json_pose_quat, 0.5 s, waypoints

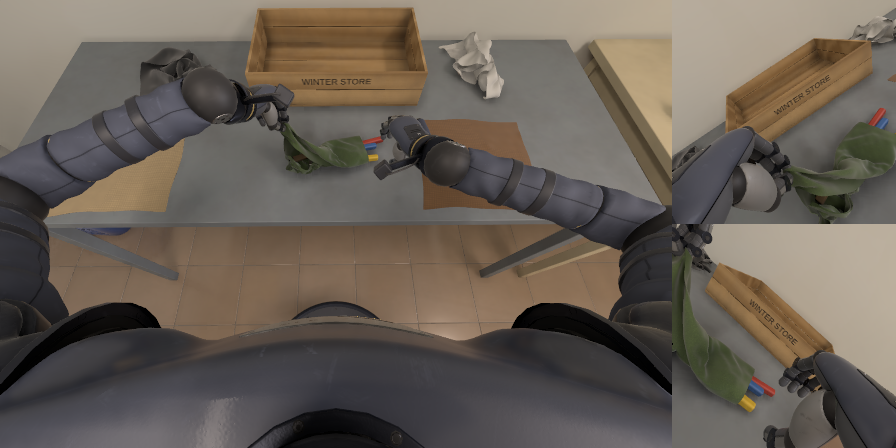R 535 -128 93, 34 8 -94, 91 23 35, 50, tips 15 14 124, 21 79 125, 4 79 125, -13 80 122, -28 82 109. L 550 123 143, 7 -18 -98, -99 9 -9, 0, tips 16 -49 120, 21 -58 126, 4 -51 123, -12 -52 122, -28 -53 110. Base. Head 0 66. Camera 110 0 597, 41 0 -91, 0 -100 0
{"right": {"position": [0.535, -0.128, 0.093], "rotation": [0.109, 0.604, 0.778, 0.138], "gripper": 0.050, "thumb": [0.015, 0.014, 0.124], "index": [0.021, 0.079, 0.125], "middle": [0.004, 0.079, 0.125], "ring": [-0.013, 0.080, 0.122], "little": [-0.028, 0.082, 0.109]}, "left": {"position": [0.550, 0.123, 0.143], "rotation": [0.035, 0.668, -0.738, 0.090], "gripper": 0.000, "thumb": [0.016, -0.049, 0.120], "index": [0.021, -0.058, 0.126], "middle": [0.004, -0.051, 0.123], "ring": [-0.012, -0.052, 0.122], "little": [-0.028, -0.053, 0.110]}, "base": [0.000, 0.000, 0.000], "head": [0.001, 1.150]}

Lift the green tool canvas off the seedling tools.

{"right": {"index": [0.021, 0.080, 0.125], "middle": [0.004, 0.080, 0.125], "ring": [-0.013, 0.079, 0.122]}, "left": {"position": [0.617, 0.116, 0.152], "rotation": [0.020, 0.643, -0.762, 0.074], "thumb": [0.018, -0.062, 0.114], "index": [0.020, -0.044, 0.120], "middle": [0.004, -0.049, 0.122]}}
